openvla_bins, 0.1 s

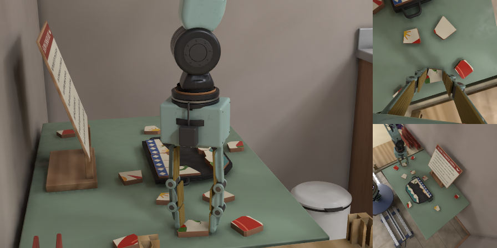R 20 185 1097, 1 95 30, 96 7 -26, 57. Base. Camera 539, -1 -95 -30

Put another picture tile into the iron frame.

128 126 127 128 128 128 76 128 128 128
